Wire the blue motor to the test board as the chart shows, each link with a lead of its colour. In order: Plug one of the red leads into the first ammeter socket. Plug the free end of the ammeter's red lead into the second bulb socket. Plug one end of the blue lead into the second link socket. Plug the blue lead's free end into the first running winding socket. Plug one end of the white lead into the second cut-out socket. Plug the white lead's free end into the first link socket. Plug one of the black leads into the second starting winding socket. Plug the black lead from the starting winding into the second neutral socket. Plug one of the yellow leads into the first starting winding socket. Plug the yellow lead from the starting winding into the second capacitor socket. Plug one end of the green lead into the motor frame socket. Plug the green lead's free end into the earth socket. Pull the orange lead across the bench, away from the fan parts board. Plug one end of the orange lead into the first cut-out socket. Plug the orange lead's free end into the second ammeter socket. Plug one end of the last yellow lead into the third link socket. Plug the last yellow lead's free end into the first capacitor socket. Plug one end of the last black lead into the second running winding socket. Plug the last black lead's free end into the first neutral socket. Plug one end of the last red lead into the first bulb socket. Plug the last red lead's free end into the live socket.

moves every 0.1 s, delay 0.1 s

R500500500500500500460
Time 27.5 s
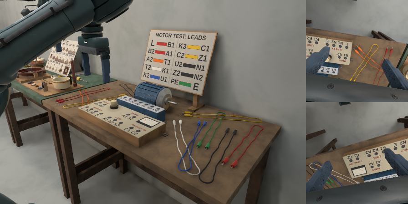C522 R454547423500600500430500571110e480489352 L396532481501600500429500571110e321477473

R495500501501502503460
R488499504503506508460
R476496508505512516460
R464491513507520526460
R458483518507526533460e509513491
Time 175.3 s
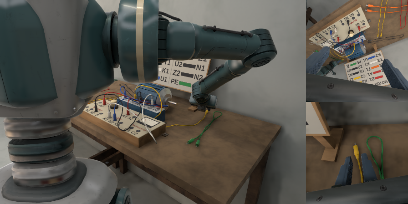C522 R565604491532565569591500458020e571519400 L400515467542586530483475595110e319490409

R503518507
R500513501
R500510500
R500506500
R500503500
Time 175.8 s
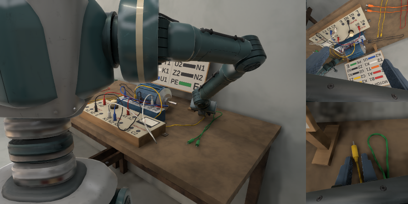C522 R567611494533565569591500457020e567524406 L400515467542586530483474595110e319490409

hold
hold
R500503500500500500480
hold
hold
hold
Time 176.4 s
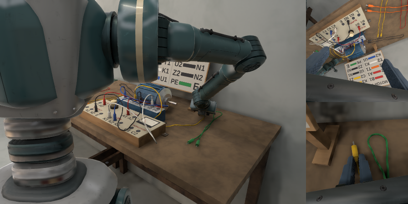C522 R567611494533564569590500457006e567524406 L400515467542586530483474595110e319490409

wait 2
R500502500
R500499500499500501500
R498497496
R494497487
R494499486
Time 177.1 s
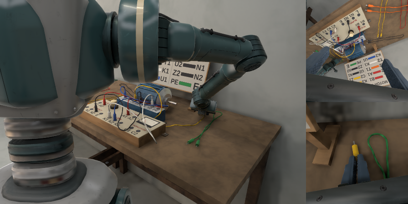C522 R566611493532565569590500457005e568523404 L400515467542586530483475595110e319490409

R497501492
hold
hold
hold
R500500500500500500515
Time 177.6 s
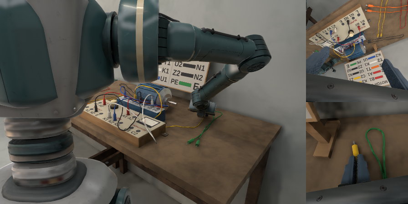C522 R565611490532565569590500457005e569523403 L400515467542586530483475595110e319490409

hold
hold
hold
R499499500
R499490500
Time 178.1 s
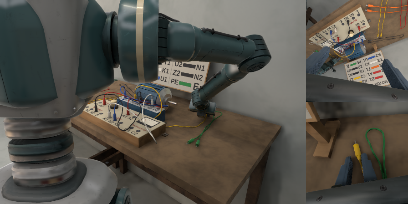C522 R565611490532565569590500457020e569523403 L400515467542586530483475595110e319490409

R498480498
R496478492501500499500
R494483487
R496491490
R498497497
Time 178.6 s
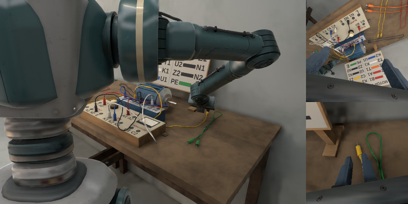C522 R562602486533564569590500457020e572519397 L400515467542586530483475595110e319490409

hold
hold
R507501509499499500500
R512504518499497500500
R514511521499496500500
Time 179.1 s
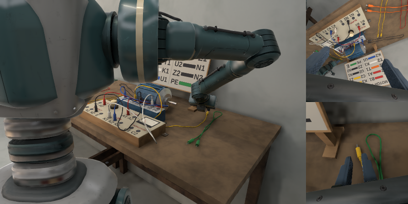C522 R565603490531565569591499459020e571519399 L400515467542586530483475595110e319490409

R513517519499497500500
R508518512500498500500
R503516504
R500511500
R500508500
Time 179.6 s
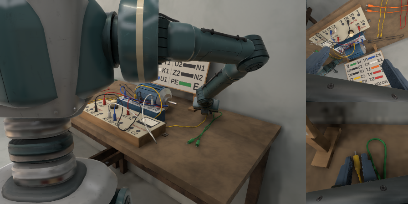C522 R568611495529565570593499462020e568523404 L400515467542586530483475595110e319490409

hold
R500503499
hold
hold
R500503499499500500480
hold
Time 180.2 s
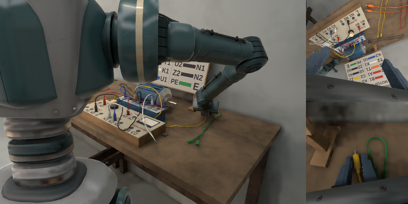C522 R568611495529564571593499462020e568524404 L400515467542586530483475595110e319490409

hold
hold
R503502498
R502495496e502492498
R500484494499500499500
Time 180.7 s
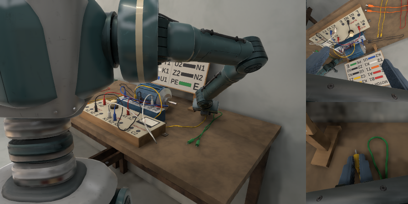C522 R568611495529565570593499462011e568524404 L400515467542586530483475595110e319490409

R497466495496498495500
R497454494492496490500
R496448496487493485500e507476488
R495447496482490482500
R486450492479488481500
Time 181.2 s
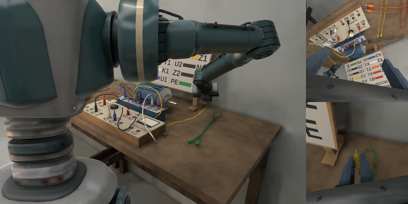C522 R567590493535569563593478472011e571513399 L400515467542586530483475595110e319490409

R475456485479487481500e499487502
R464468479478487482500
R458480474478487483500
R453489472477487484500
R451495470476487485500
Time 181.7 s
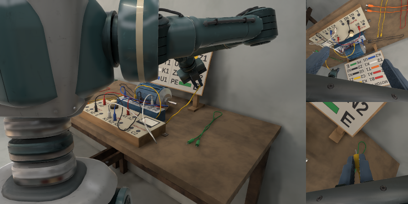C522 R550572482547576544582444510011e570505402 L400515467542586530483475595110e319490409

R451499470476486486500e478486536
R451501469476486488500e472487539
R451502469475486489500e468488540
R451502469474486490500e462489541
R451502469474486492500e459491538
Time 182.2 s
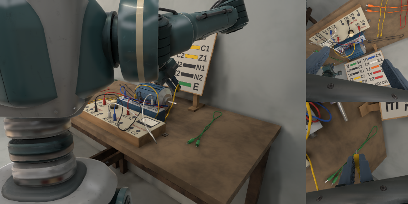C522 R524571465557579523559442556011e557499420 L400515467542586530483474595110e319490409

R451502469474486493500e457496535
R451502468473486495500e455500532
R451504468473486496500e451495529
R453508468473486497500e451501525
R456514467474487498500e455514521
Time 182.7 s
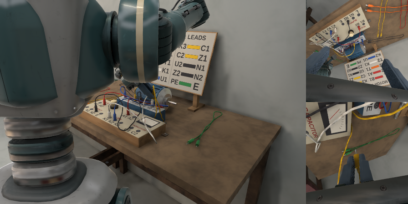C522 R499573447563577500533473590011e533495438 L400515467542586530483475595110e319490409

R465525469478490499500
R476534473485493500500
R489537481492496501500
R500533490
R504523495
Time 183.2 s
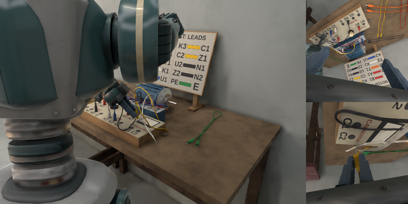C522 R486589433566574487519501598011e515511446 L400515467542586530483475595110e319491409

R504514498
R502507500
hold
hold
hold
R500503499
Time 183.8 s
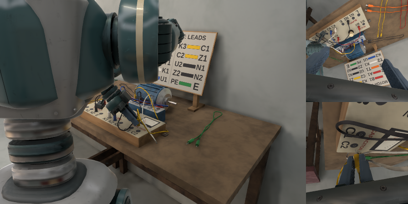C522 R487593433565575487519500598011e515513446 L400515467542586530483475595110e319491409

R499506499499500500500
R499506499
R500504500
R500505500
R500506500
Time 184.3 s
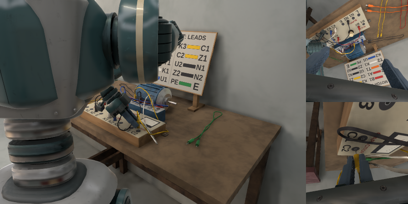C522 R487596432565574486519501598011e514515446 L400515467542586530483475595110e319491409

R500508500
R501509499
R501511499
R501512499e498504500
R501514499
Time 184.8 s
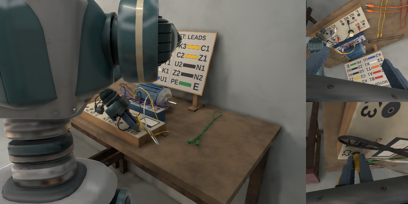C522 R486599432566574487519501598011e512517446 L400515467542586530483474595110e319490409

R501514499
R501513499
hold
R501508499
R501503499
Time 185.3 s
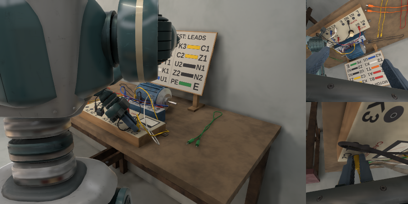C522 R486600432568572487519501598011e511517446 L400515467542586530483474595110e319490409

R501501499
R501499499
hold
hold
R500499499500500500510
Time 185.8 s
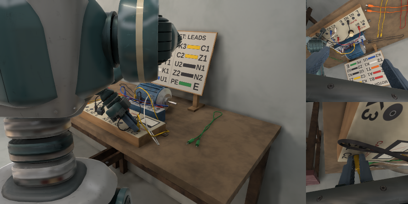C522 R486600432565575487519501598011e513517446 L400515467542586530483475595110e319490409

R500499499500500500509
R500499500
hold
R499499501
R497497501
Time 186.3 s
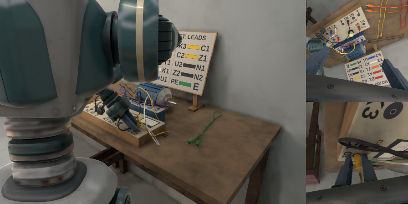C522 R486599432565575487519501598020e513516446 L400515467542586530483475595110e319490409

R494493501
R491489502
R489485503502503500500
R488483503505509501500
R489482503509515501500
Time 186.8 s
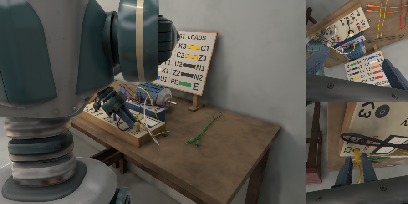C522 R482594433565575486522499597020e511514447 L400515467542586530483475595110e319490409

R491481504512522501500
R493480503514526501500e510484498
R496479503515527501500e512482497
R499479502514528501500e517482495
R504479501513528500500
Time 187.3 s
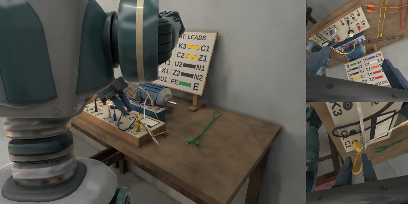C522 R478583435555581479561478576020e515507446 L400515467542586530483475595110e319490409

R510482501512528499500
R515486502511528499500
R519489502510529499500
R521491501510529498500e531489485
R522494501509529497500e530491484
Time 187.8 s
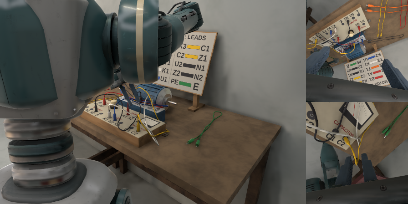C522 R485574436542586471590465527020e529500441 L400515467542586530483475595110e319491409

R522496501508529497500e528493483
R523497502508530497500e528495481
R523497501507530497500e527498480
R523497501506530496500e526497479
R523498500505530495500
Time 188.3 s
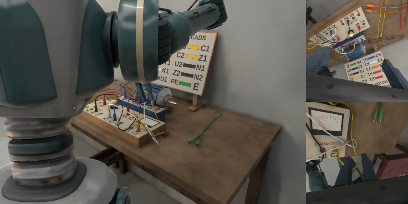C522 R498572437529589464587460471020e545496431 L400515467542586530483475595110e319490409

R522498500504530495500
R523499500503530495500
R523500501503530495500
R522500500502530494500e516499480
R522499500501530494500
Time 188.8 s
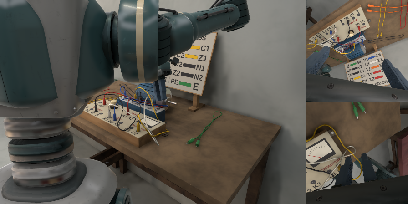C522 R510572437514589458552457426020e558497419 L400515467542586530483475595110e319490409

R522499500500529494500
R522500499499529493500
R521500499498530493500
R521501499497530493500
R521502500496529492500
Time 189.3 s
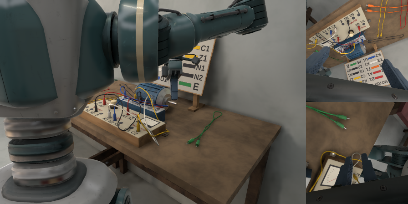C522 R522571437500588452499452412020e566499408 L400515467542586530483475595110e319490409

R521503499495529492500
R520504499495529492500
R519505499495529492500
R519507499493528492500
R518509499492528491500
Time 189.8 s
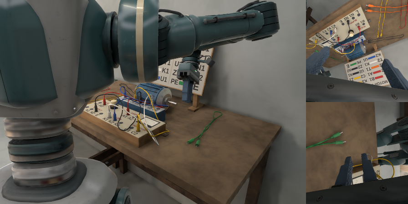C522 R532573437485584448447449432020e570502401 L400515467542586530483475595110e319490409

R516511500492528491500e503512496
R515512500491528491500
R514514499490528491500
R511516499489527491500
R509518499488526491500
